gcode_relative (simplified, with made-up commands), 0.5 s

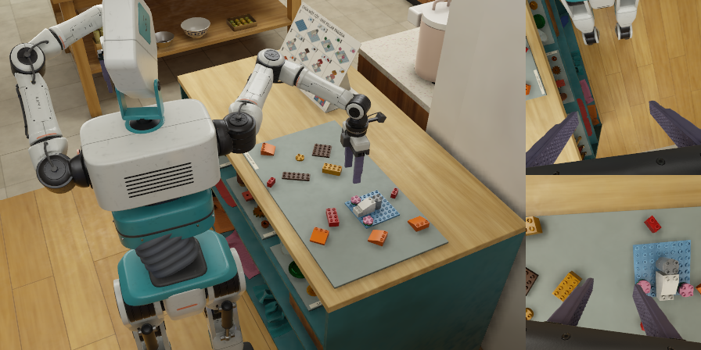R 104 -629 887, -1 0 -100, -100 10 1, 71. L 440 -6 1171, 0 0 -100, 0 100 0, 128. Base. Camera -1179 69 2165, 71 -22 -67, -32 -95 -3

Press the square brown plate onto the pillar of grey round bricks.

T1 G91 G1 X112.1 Y6.5 Z-13.3 A-0.2 B0.0 C-13.4 S71.4
